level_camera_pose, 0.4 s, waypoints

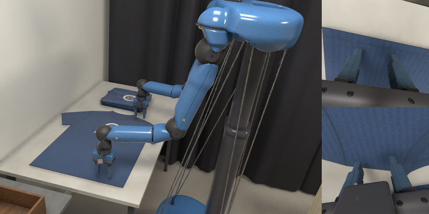R -49 899 1623, 0 100 0, -97 0 24, 50. L -184 899 1030, 0 100 0, -98 0 19, 50. Base. Camera 945, 5 45 89, 99 -10 0
R488725656500600500403500524050 L454725508500600500402500519050 B500500500

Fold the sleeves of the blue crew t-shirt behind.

R487726655500600500402500522050 L454726506500600500402500522050
